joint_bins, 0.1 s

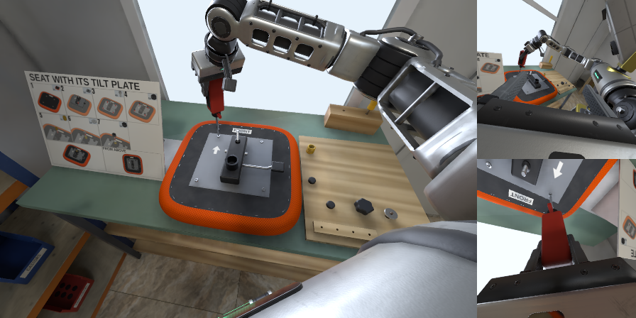R joints 83 34 -75 90 64 -82 45, 583 -136 246, 47 8 -88, -16 99 0, 42. L joints 2 44 48 122 -41 92 -23, 275 280 416, 21 -98 -7, -96 -22 17, 110. Torso joints 464. Base. Head -21 50. Camera 110 -28 513, 60 -23 -77, -36 -93 0

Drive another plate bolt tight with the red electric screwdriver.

128 128 128 128 128 128 128 3 128 128 128 128 128 128 128 255 128 128 128 128 128 128
